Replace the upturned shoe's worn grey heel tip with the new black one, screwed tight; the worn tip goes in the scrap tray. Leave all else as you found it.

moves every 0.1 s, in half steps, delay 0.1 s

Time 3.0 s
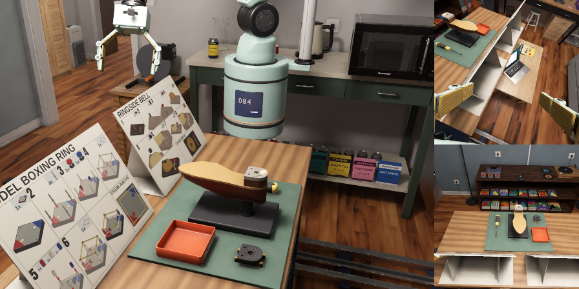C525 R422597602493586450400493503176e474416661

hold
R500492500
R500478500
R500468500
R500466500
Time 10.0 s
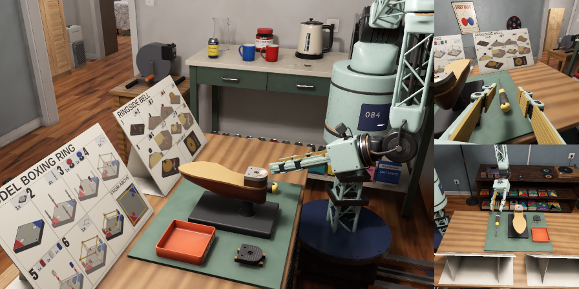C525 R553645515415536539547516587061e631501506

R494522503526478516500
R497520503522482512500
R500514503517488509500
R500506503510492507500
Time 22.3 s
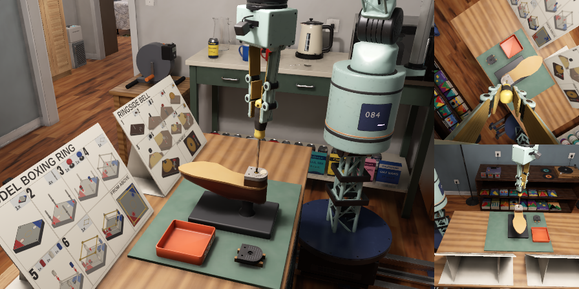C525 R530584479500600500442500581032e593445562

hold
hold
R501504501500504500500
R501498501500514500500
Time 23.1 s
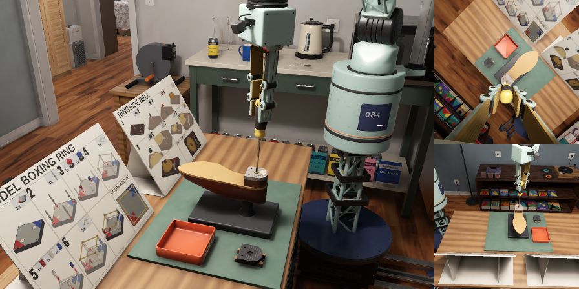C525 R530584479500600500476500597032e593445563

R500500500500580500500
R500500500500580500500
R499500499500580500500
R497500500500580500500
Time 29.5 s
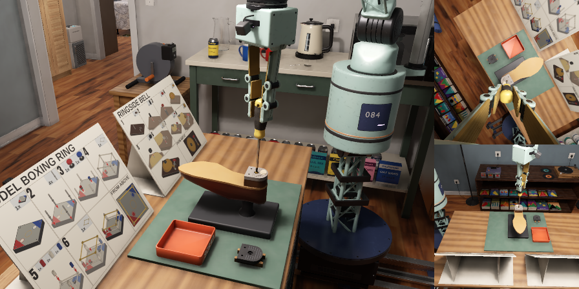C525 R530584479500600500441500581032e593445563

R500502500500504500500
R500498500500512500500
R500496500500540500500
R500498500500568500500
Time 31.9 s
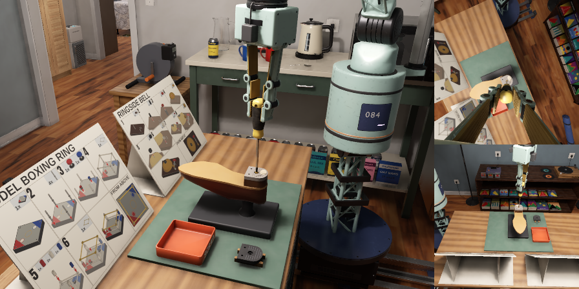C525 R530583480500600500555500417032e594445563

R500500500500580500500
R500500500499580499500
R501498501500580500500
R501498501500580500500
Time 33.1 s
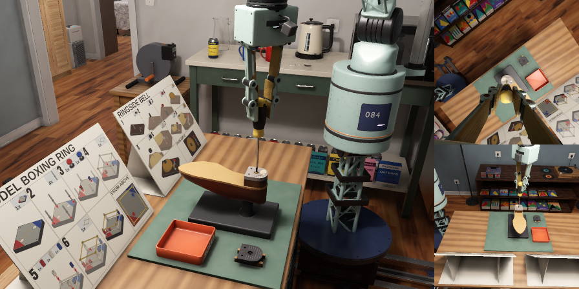C525 R530583480500600500412500453032e593445563

R500508500500432500500
R500508500500420500500
R500508500500418500500
R499508501499418499500
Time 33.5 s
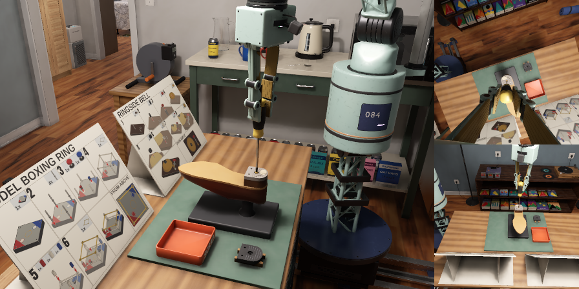C525 R530583480500600501445500417032e593445563

R499508501499418499500
R500508500500418500500
R501508499500418500500
R500508500500418500500
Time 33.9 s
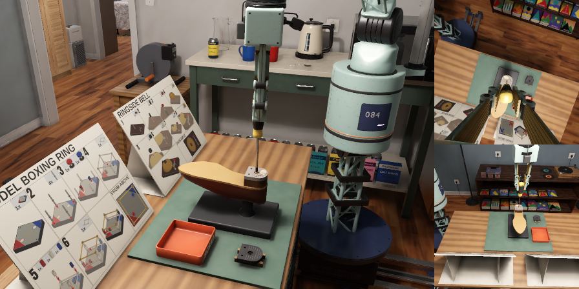C525 R530583480500600500503500400032e593445563

R499506501500418500500
R499506499500418500500
R499506499500418500500
R499506499500418500500
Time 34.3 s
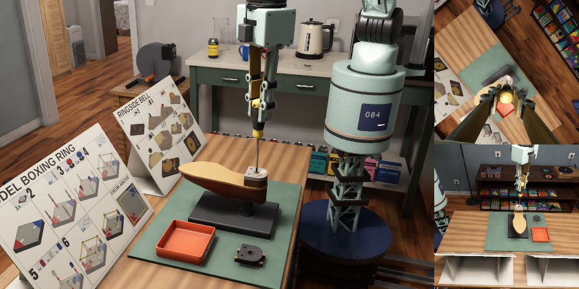C525 R530584480500600500561500420032e593445563

R500506500499420501500
R500506500499420501500
R501506499500418500500
R501506499500418500500
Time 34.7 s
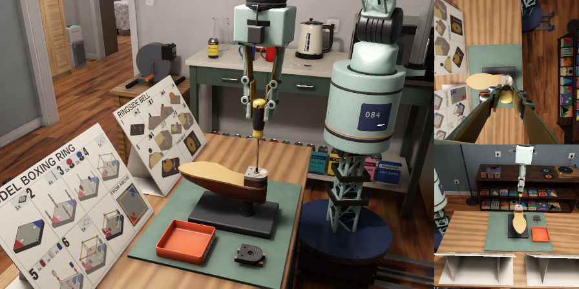C525 R530584480500600500595500470032e593445563

R500506500500418500500
R500506500500418500500
R500506500500418500500
R500506500500418500500
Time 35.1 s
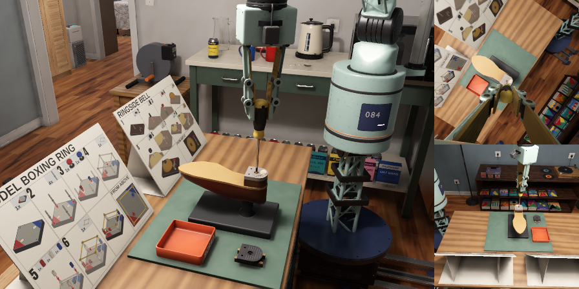C525 R530584479500600500595500531032e593445563

R500506500500418500500
R501506499500418500500
R501506499500418500500
R500506500500420500500
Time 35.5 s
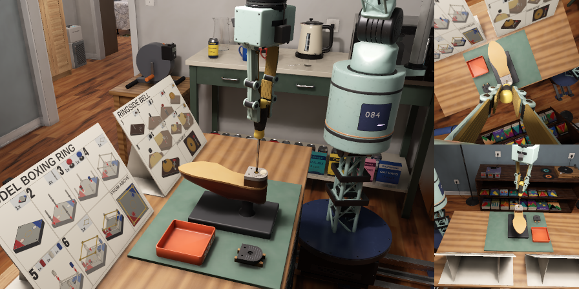C525 R530583479500600500559500580032e593445563

R500506500500420500500
R500506500500418500500
R501506501500418500500
R501506501500418500500
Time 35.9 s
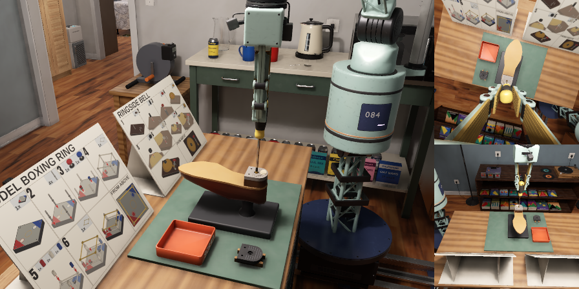C525 R530583479500600500503500600032e593445563

R501506501500418500500
R500506500500418500500
R500506500500440500500
R500506500500474500500
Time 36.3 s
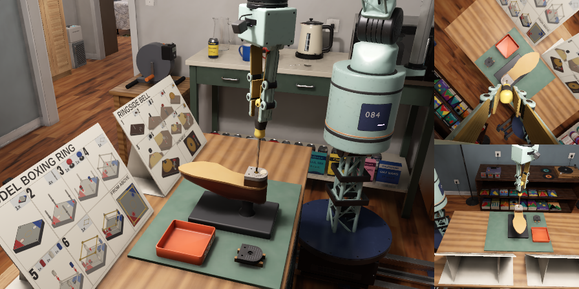C525 R530583479500600500446500584032e593445563

hold
R500506500500498500500
hold
R500502500500500500500
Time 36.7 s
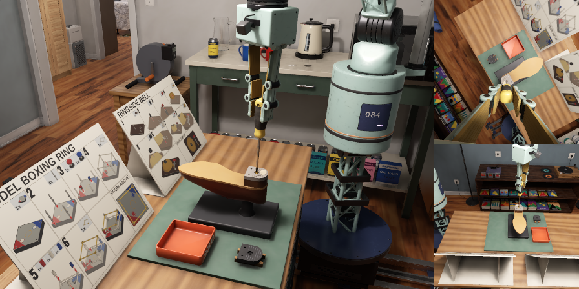C525 R530583479500600500441500581032e594445563

R500498500500506500500
R500496500500528500500
R500498500500558500500
R500500500500576500500
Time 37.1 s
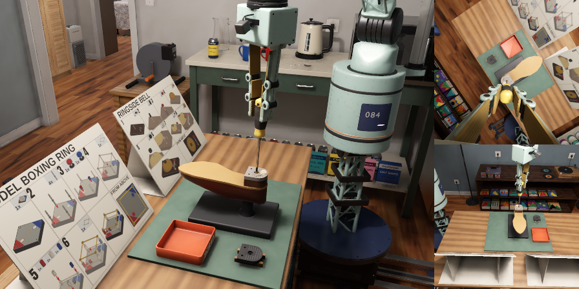C525 R530583479500600500455500589032e594444563

R499500499500580500500
R499500499500580500500
R500500500500580500500
R500500500500580500500
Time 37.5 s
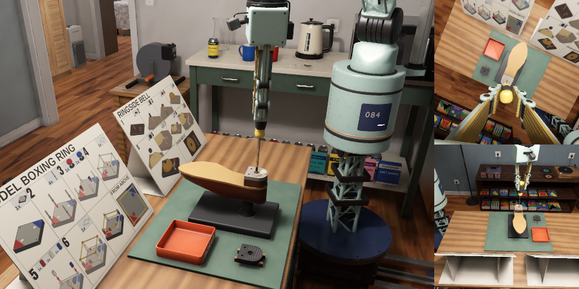C525 R530583479500600500515500599032e594445563

R500500500500580500500
R499500501500580500500
R499500501500580500500
R500500500500580500500
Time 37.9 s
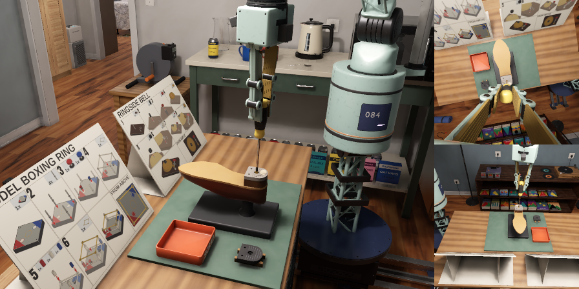C525 R530583479500600500570500571032e594444563

R500500500500580500500
R500498500500580500500
R499498501500580500500
R500500500500580500500
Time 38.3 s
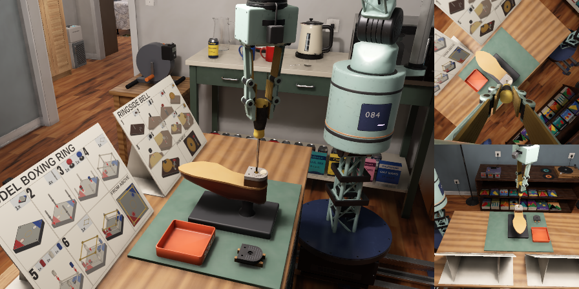C525 R530583479500600500599500517032e594444563

R500502500500580500500
R500500500500580500500
R499500501500580500500
R500500500500580500500
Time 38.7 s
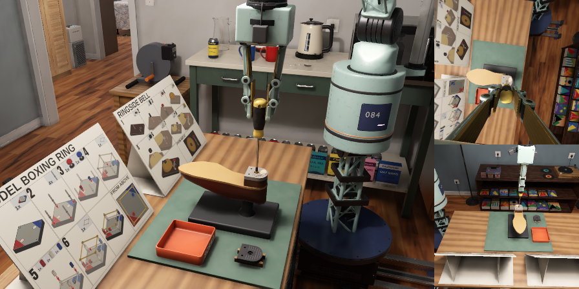C525 R530583479500600500590500456032e594444563

R500500500500580500500
R500500500500580500500
R501500501500580500500
R501498501500580500500
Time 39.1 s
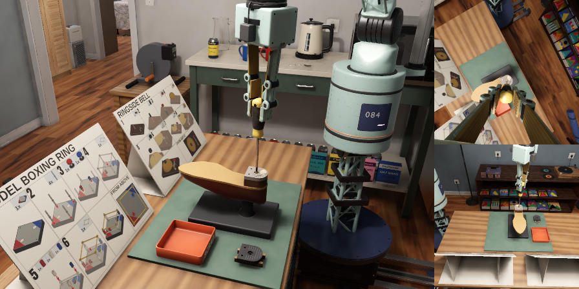C525 R530583480500600500547500412032e593445563

R500498500500580500500
R500498500500580500500
R500502500500580500500
R501500501500580500500
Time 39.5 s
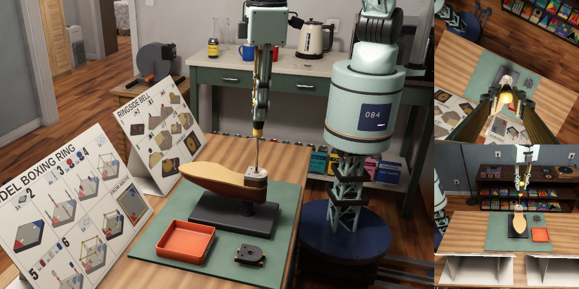C525 R530583480500600500487500401032e594444563

R500500500500580500500
R500500500500580500500
R500500500500580500500
R500500500500578500500
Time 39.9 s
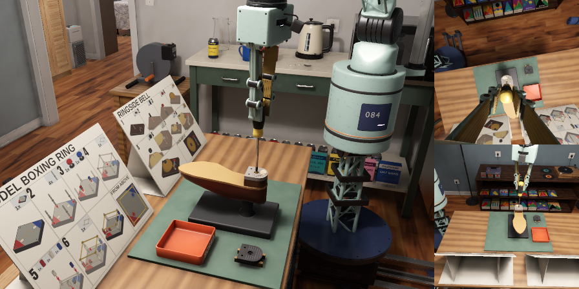C525 R530583480500600500431500427032e593444563

R500502500500554500500
R500508500500524500500
R500508500500480500500
R500506500500440500500
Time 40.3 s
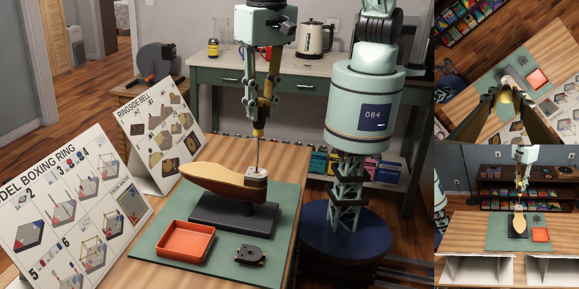C525 R530583480500600500412500452032e593445563

R500506500500422500500
R500506500500418500500
R500506500500418500500
R500506500500420500500
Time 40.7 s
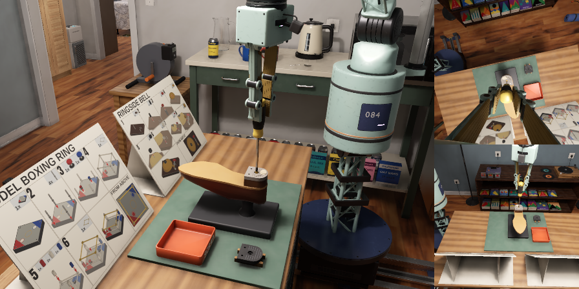C525 R530583480500600500453500412032e593445563

R500506500500420500500
R500506500500418500500
R500506500500418500500
R500506500500418500500
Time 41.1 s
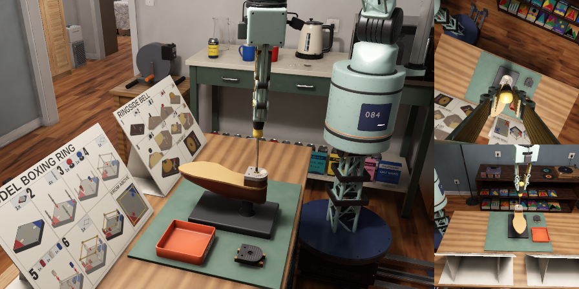C525 R530583480500600500512500401032e593444563

R499506499500418500500
R499506499500418500500
R500506500500418500500
R500506500500418500500
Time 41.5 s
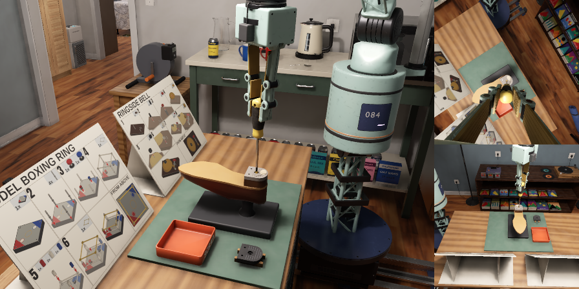C525 R530583480500600500567500426032e593445563

R500506500500418500500
R501506499500418500500
R501506499500418500500
R501506499500418500500
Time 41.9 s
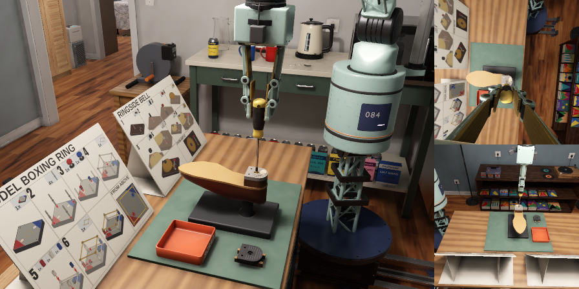C525 R530583480500600500598500479032e593445563

R500506500500418500500
R500506500500420500500
R500506500500418500500
R501506499500418500500
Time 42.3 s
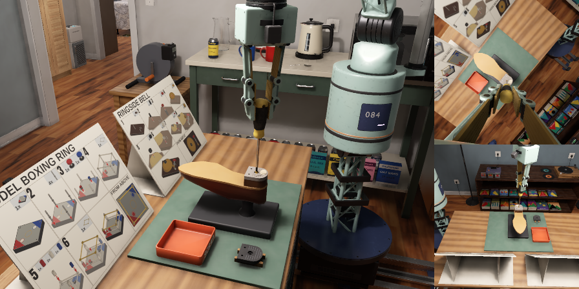C525 R530583479500600500592500539032e593445563

R500506500500418500500
R501506501500418500500
R500506500500418500500
R503506500500420500500
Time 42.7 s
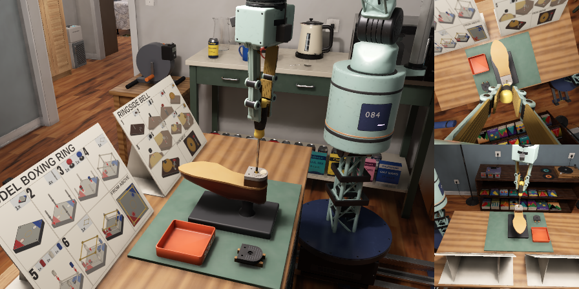C525 R530583479500600500552500585032e593445563

R501506499500418500500
R500506500500418500500
R500506500500418500500
R501506501500418500500
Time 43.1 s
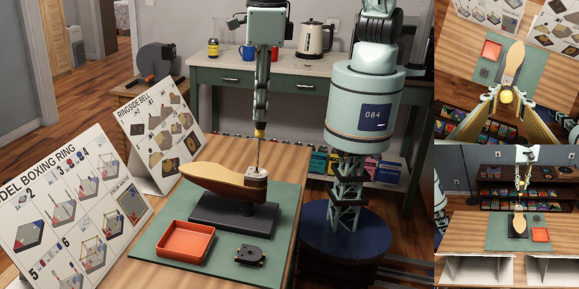C525 R530583479500600500493500600032e593445563

R501506501500418500500
R501506501500428500500
R500506500500458500500
hold
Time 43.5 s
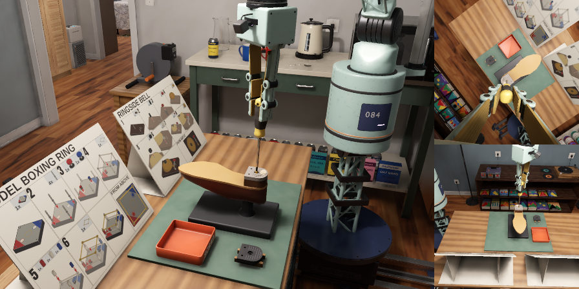C525 R530583479500600500443500582032e594444563

hold
hold
R501502501500504500500
R500498500500512500500
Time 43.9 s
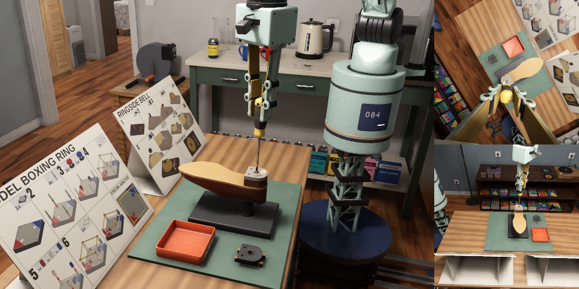C525 R530583479500600500441500581032e594445563

R500496500500540500500
R500498500500568500500
R500500500500578500500
R500500500500580500500
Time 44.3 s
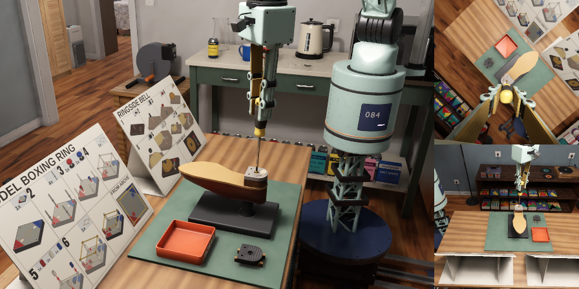C525 R530583479500600500475500597032e594444563

R500500500500580500500
R500500500500580500500
R500500500500580500500
R500500500500580500500
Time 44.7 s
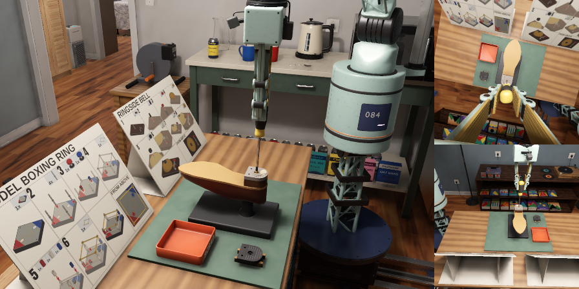C525 R530583479500600500537500593032e594444563

R500500500501580499500
R499500499501578499500
R500500500500578500500
R500500500500580500500
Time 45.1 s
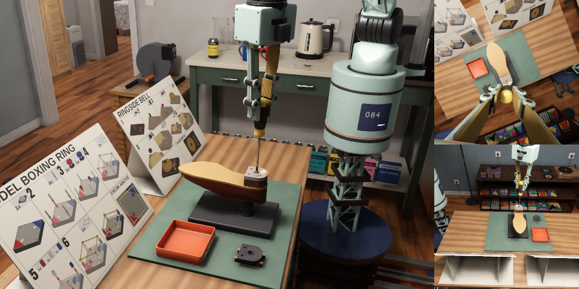C525 R530583479500600500584500555032e594445563

R501498501500582500500
R499500501500580500500
R499500501500580500500
R500500500500580500500
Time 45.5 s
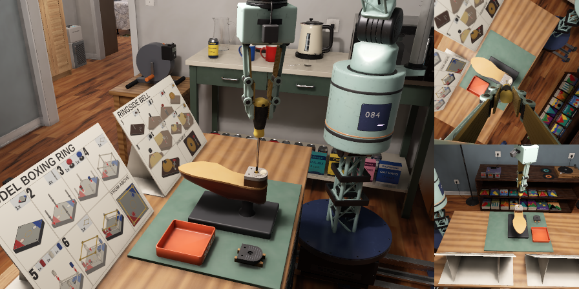C525 R530583479500600500600500495032e594444563

R500500500501580499500
R500500500500580500500
R500500500500580500500
R501500501500580500500
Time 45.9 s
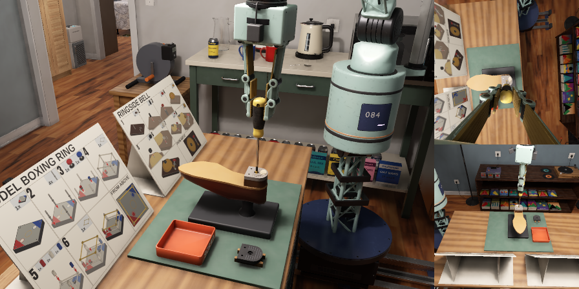C525 R530583479500600500578500438032e594444563

R500500500500580500500
R500498500500580500500
R500498500500580500500
R500500500500580500500
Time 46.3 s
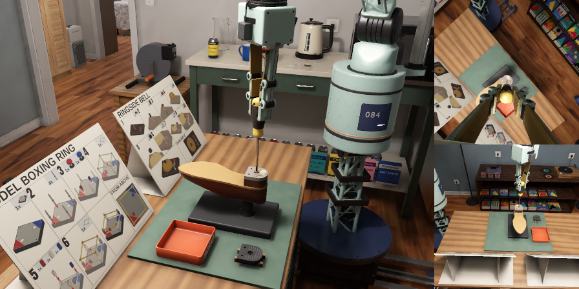C525 R530583479500600500527500404032e594444563

R501500501500580500500
R500500500500580500500
R500500500500580500500
R500500500500580500500
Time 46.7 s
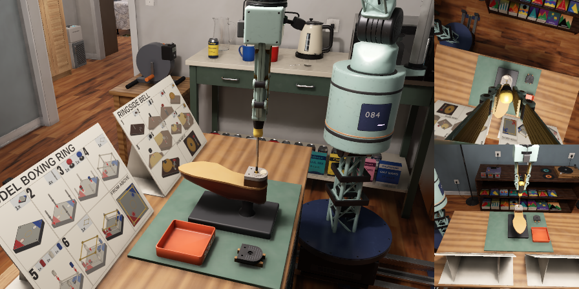C525 R530583480500600500466500406032e594444563

R500500500500580500500
R500500500500580500500
R500502500500572500500
R501504501500544500500
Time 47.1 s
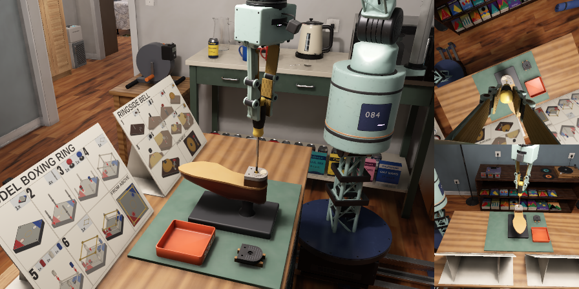C525 R530583480500600500418500443032e593444563

R500506500500506500500
R500506500500462500500
R500506500500432500500
R500506500500420500500
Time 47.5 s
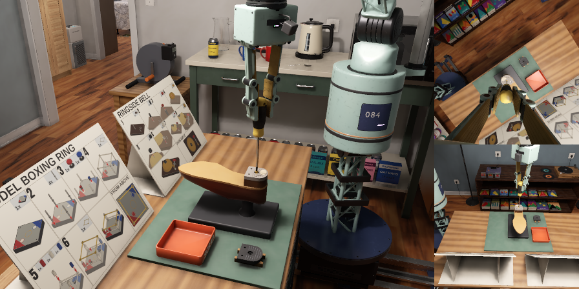C525 R530583480500600500422500437032e593444563

R500506500500418500500
R500506500500418500500
R500506500500418500500
R500506500500418500500
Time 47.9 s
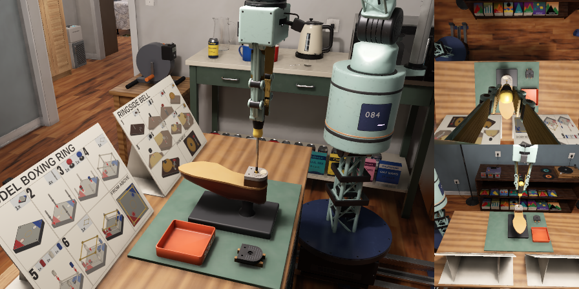C525 R530583480500600500473500404032e593444563

R499506499500420500500
R500506500500418500500
R500506500500418500500
R500506500500418500500
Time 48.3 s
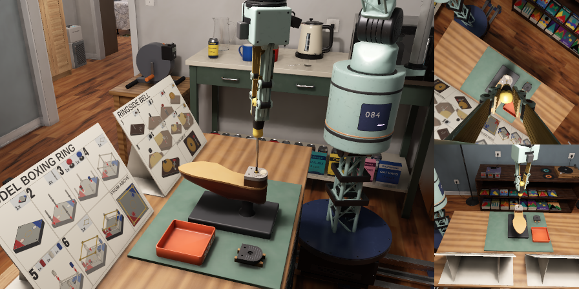C525 R530583480500600500533500406032e593444563

R500506500500418500500
R500506500500418500500
R500506500500418500500
R500506500500418500500
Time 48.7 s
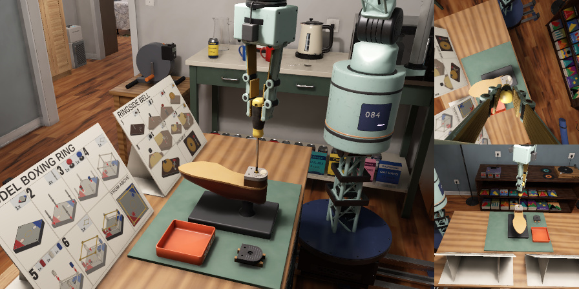C525 R530583480500600500582500442032e593444563

R500506500500418500500
R501506499500418500500
R501506499500418500500
R501506499500418500500
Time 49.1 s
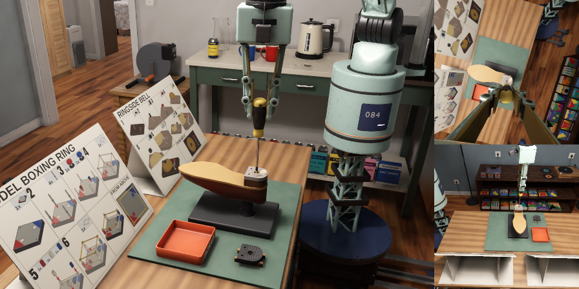C525 R530583479500600500600500500032e593444563

R500506500500420500500
R500506500500418500500
R500506500500418500500
R501506499500418500500
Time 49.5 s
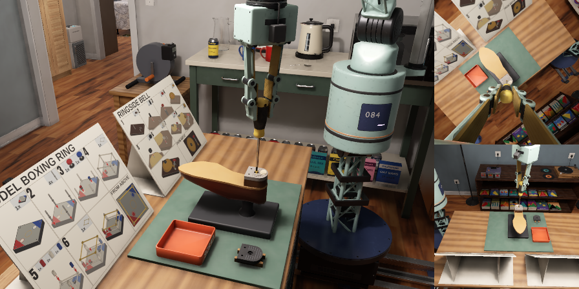C525 R530583479500600500581500558032e593445563

R501506499500418500500
R500506500500418500500
R500506500500418500500
R500506500500418500500
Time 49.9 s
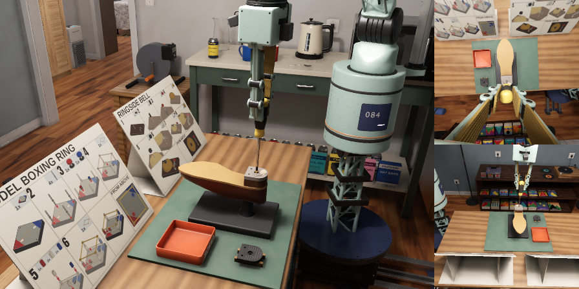C525 R530583479500600500532500595032e593445563

R501506501500418500500
R501506501500418500500
R501506501500418500500
R500506500500418500500
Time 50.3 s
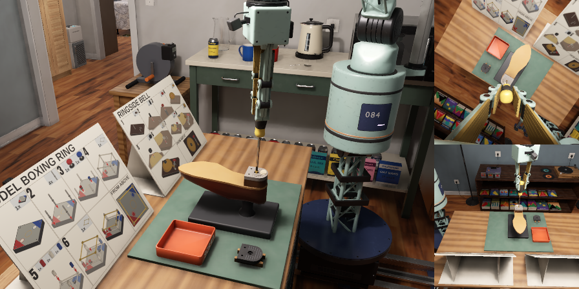C525 R530583479500600500472500596032e594444563

R500506500500440500500
R500506500500472500500
hold
hold
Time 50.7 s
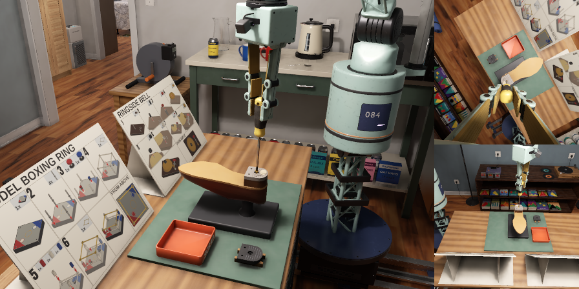C525 R530583479500600500441500581032e594444563

R500502500500504500500
R500498500500512500500
R500496500500540500500
R500498500500568500500
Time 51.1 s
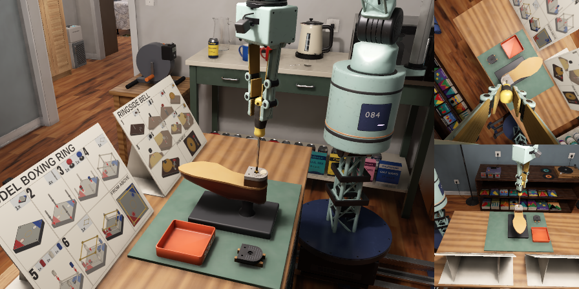C525 R530582479500600500448500586032e594444563

R500500500500578500500
R500500500500580500500
R500500500500580500500
R500500500500578500500
